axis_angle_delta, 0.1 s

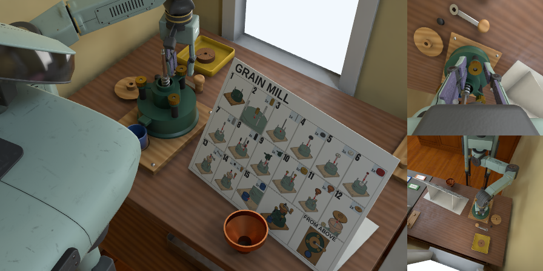R 741 52 145, 0 0 -100, 16 -99 0, 36. Base. Camera -173 -460 1004, 61 30 -73, 44 -90 -1

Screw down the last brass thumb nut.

rotation: 0.00 0.00 1.00 32.0
base: 0.0 0.0 0.0
